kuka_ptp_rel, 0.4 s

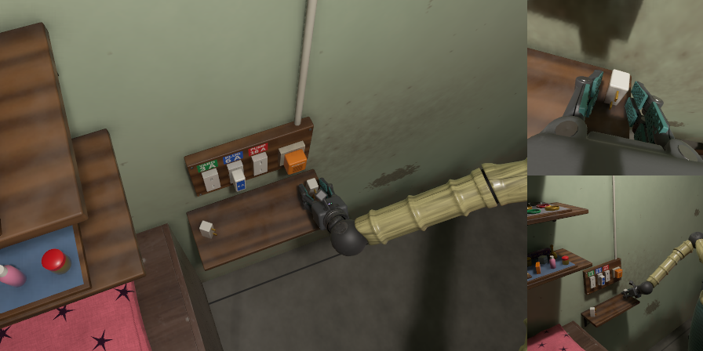R joints 124 53 35 127 27 67 115, 750 -335 39, 79 -26 -56, -31 -95 0, 50. Torso joints 554. Base. Camera 427 83 1177, 35 -26 -90, -60 -80 0

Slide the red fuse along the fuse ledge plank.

PTP_REL {A1 -0.38, A2 -0.12, A3 -0.01, A4 -0.33, A5 -0.29, A6 -0.16, A7 0.19}
